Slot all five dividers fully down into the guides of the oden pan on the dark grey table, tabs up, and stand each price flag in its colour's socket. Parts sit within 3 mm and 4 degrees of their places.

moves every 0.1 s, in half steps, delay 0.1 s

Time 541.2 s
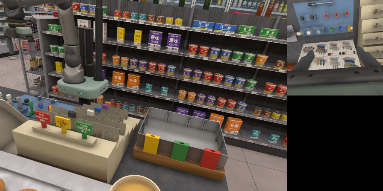C526 R362567460500600500597500475110e380502548

hold
B500502500
B500508500
B500515500
B500523500
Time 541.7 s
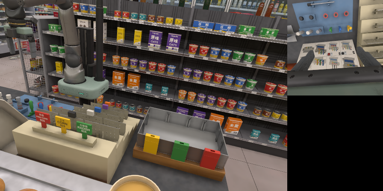C526 R364567459500600500597500475110e381502548

B500530500
B500538500
B499544500
B499549500
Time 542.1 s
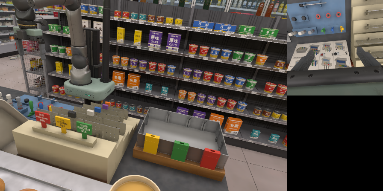C526 R378567456500600500597500475110e394502545

B500554500
B500559499
B500563499
B499566500
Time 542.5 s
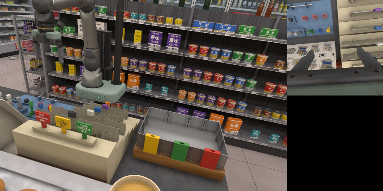C526 R402567450500600500597500475110e417502539

B499568500
B500569500
B499570500
B499570500
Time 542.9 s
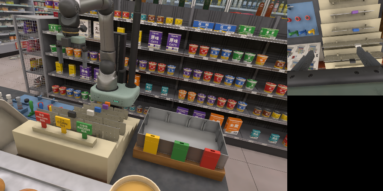C526 R432567443500600500597500475110e446502532

B500568500
B500566499
B499564499
B499561500
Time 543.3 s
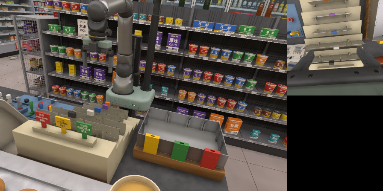C526 R461567435500600500597500475110e475502525

B500556500
B500551500
B499546500
B499540500
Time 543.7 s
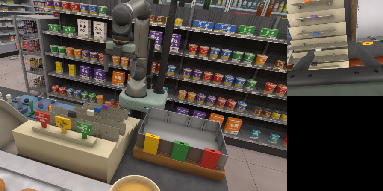C526 R485567430500600500597500475110e500502519

B500533500
B500526500
B500519500
B500511500
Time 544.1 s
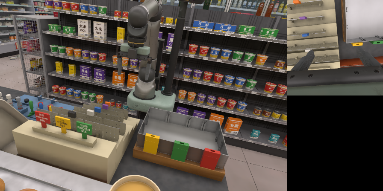C526 R498567426500600500597500475110e515502515

hold
hold
hold
hold
